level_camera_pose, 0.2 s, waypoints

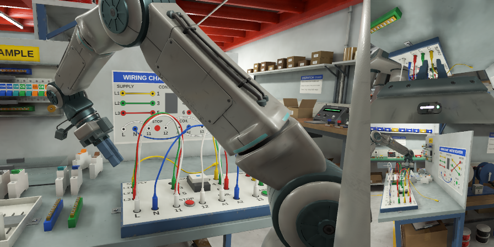R -185 190 594, 58 81 -2, 2 1 100, 21. Base. Camera 292, 0 14 99, 100 -2 0
R454548399558581498502501600021 B500500500

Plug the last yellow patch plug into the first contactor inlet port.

R453544402552585506488501599021
